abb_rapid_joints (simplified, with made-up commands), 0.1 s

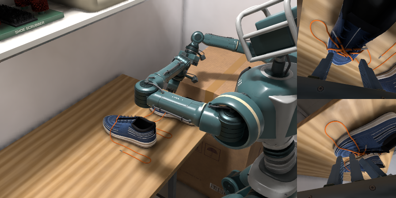R joints 75 40 -68 79 107 -79 -46, 540 -127 153, -2 61 -80, -99 11 11, 14. L joints 92 17 -93 96 73 -85 108, 493 13 123, 32 3 -95, -43 89 -12, 56. Torso joints 372. Base. Camera -278 889 919, 59 -56 -57, -70 -71 -3
T_ROB_R: MoveAbsJ [75.4,39.6,-68.1,79.1,107.3,-78.5,-45.9], v10, fine, tool0;
T_ROB_R: g_MoveTo 14.4;
T_ROB_L: MoveAbsJ [91.7,16.6,-93.3,96.2,72.7,-85.3,107.8], v10, fine, tool0;
T_ROB_L: g_MoveTo 56.1;
Set_torso [372.0];
Set_base [0.0,0.0,0.0];

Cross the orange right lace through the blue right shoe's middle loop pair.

T_ROB_R: MoveAbsJ [75.6,39.5,-68.0,79.1,107.3,-78.7,-45.6], v20, fine, tool0;
T_ROB_R: g_MoveTo 54.4;
T_ROB_L: MoveAbsJ [90.7,23.4,-92.3,101.8,72.0,-77.3,90.2], v300, fine, tool0;
T_ROB_L: g_MoveTo 62.1;
Set_torso [371.0];
Set_base [0.1,0.0,0.0];
